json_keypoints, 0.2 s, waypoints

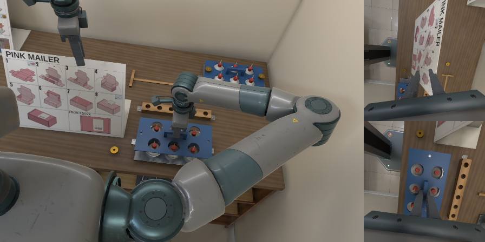R 445 -286 114, 0 0 -100, 100 -1 0, 11. L 557 50 322, 0 0 -100, 97 26 0, 30. Base. Camera -47 -239 950, 55 -6 -84, 6 -99 12
{"right": {"points": [444.7, -286.7, 234.5, 429.1, -286.2, 114.5, 460.5, -286.5, 114.5]}, "left": {"points": [557.9, 50.1, 441.6, 581.5, 56.3, 321.5, 533.3, 43.4, 321.7]}, "base": [0.0, 0.0, 0.000]}

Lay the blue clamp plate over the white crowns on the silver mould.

{"right": {"points": [444.9, -286.5, 229.4, 434.3, -286.1, 109.4, 455.7, -286.3, 109.4]}, "left": {"points": [557.9, 50.1, 441.5, 581.6, 56.4, 321.4, 533.4, 43.4, 321.6]}}
